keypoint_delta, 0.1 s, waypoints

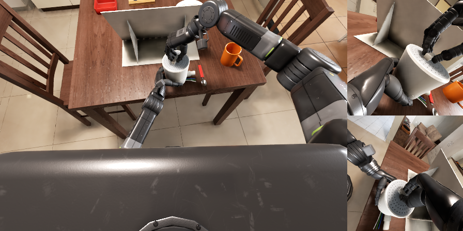R 12 502 454, -1 100 1, -99 -1 16, 8, tips 19 40 124, 18 66 126, 4 60 124, -12 56 120, -28 60 110. L 5 611 454, 76 36 54, 58 0 -81, 96, tips 3 8 122, 22 -105 122, 5 -103 124, -13 -120 113, -28 -116 93. Base. Camera 655, 0 93 37, 100 0 0

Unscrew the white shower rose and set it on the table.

R498486500505500496497500502t505500498i498505500m501499498r500503500l500503500 L502501501491501510508501487t502466501i499522503m499515501r500500500l500500500 B500500500
